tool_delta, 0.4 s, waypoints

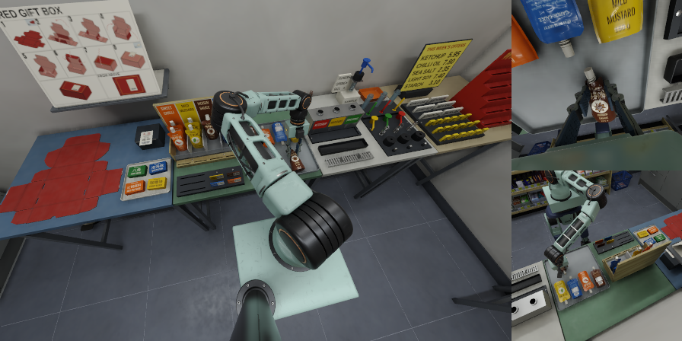R 194 725 523, 5 97 -23, 97 0 23, 33. Base. Camera 758, 0 87 50, 100 0 0

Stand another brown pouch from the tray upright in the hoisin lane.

R490499478500532500499 B500500500
